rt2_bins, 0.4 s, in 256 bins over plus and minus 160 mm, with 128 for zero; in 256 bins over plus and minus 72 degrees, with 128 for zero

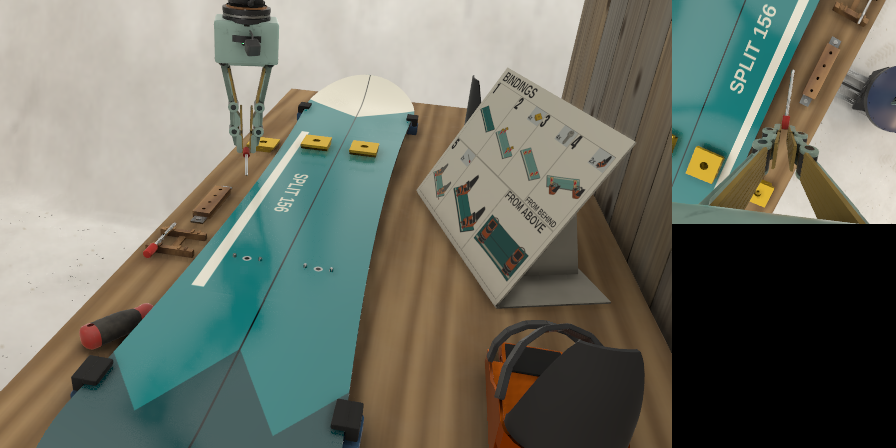R 405 -749 47, 0 0 -100, -29 96 0, 12. Base. Camera -760 -1088 483, 88 11 -46, 15 -99 7

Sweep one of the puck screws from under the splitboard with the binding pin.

0 116 117 96 128 128 115 255 128 128 128
